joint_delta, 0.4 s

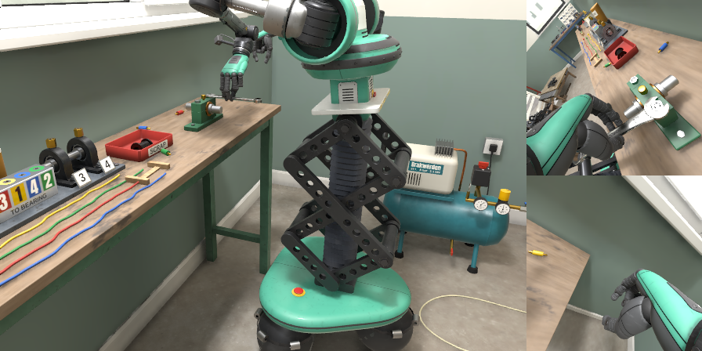R joints 129 103 -117 138 -122 69 -130, 418 -349 966, 6 -1 -100, 98 -17 6, 17, tips 15 24 125, 15 69 125, 6 44 75, -10 40 66, -21 39 60. L joints 113 6 -112 101 -79 103 -3, 382 19 896, -2 -2 -100, -5 -100 2, 12, tips 15 -32 124, 24 -59 125, 6 -60 125, -10 -43 56, -22 -42 51. Torso joints 231. Base. Camera -233 1300 1227, 33 -85 -40, -93 -36 1

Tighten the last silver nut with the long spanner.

R500499500499500500500499t500500499i500500500m500500500r500500500l500500500 L512523492541463488448488t503476491i498511496m499511495r500501501l500500500 B500500500
